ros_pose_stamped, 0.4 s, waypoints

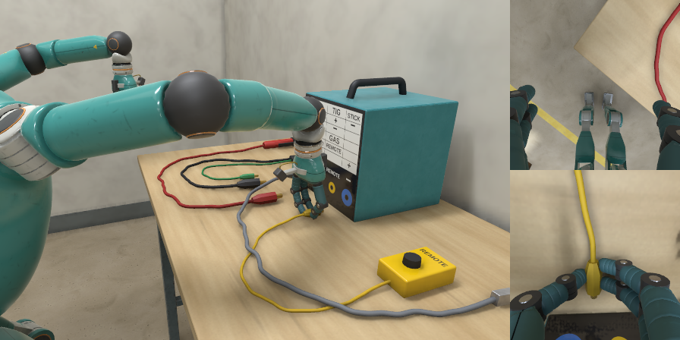R 451 -594 18, 14 -2 -99, 51 86 6, 11, tips 0 -16 144, 12 11 146, -12 12 146. L 507 62 139, 0 0 -100, 0 -100 0, 126, tips 0 75 145, 12 -74 147, -12 -74 147. Base. Camera -274 -884 410, 80 48 -35, 52 -86 0
right_pose: {position: {x: 0.4506, y: -0.5940, z: 0.0185}, orientation: {x: 0.269, y: 0.960, z: 0.012, w: 0.072}}
right_gripper: {position: 0.0106}
right_thumb: {thumb_x: 0.0000, thumb_y: -0.0163, thumb_z: 0.1438}
right_index: {index_x: 0.0115, index_y: 0.0110, index_z: 0.1462}
right_middle: {middle_x: -0.0115, middle_y: 0.0117, middle_z: 0.1458}
left_pose: {position: {x: 0.5075, y: 0.0620, z: 0.1395}, orientation: {x: 1.000, y: 0.000, z: 0.000, w: 0.000}}
left_gripper: {position: 0.1261}
left_thumb: {thumb_x: 0.0000, thumb_y: 0.0751, thumb_z: 0.1454}
left_index: {index_x: 0.0115, index_y: -0.0740, index_z: 0.1466}
left_middle: {middle_x: -0.0115, middle_y: -0.0740, middle_z: 0.1466}
base: {forward: 0.0000, left: 0.0000, turn_left: 0.000}

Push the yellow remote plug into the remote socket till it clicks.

right_pose: {position: {x: 0.4661, y: -0.5861, z: 0.0639}, orientation: {x: 0.270, y: 0.960, z: 0.009, w: 0.072}}
right_gripper: {position: 0.0003}
right_thumb: {thumb_x: 0.0000, thumb_y: 0.0156, thumb_z: 0.1248}
right_index: {index_x: 0.0115, index_y: -0.0165, index_z: 0.1307}
right_middle: {middle_x: -0.0115, middle_y: -0.0154, middle_z: 0.1313}
left_pose: {position: {x: 0.5071, y: 0.0617, z: 0.1399}, orientation: {x: 1.000, y: 0.000, z: 0.000, w: 0.000}}
base: {forward: -0.0003, left: 0.0000, turn_left: -0.001}
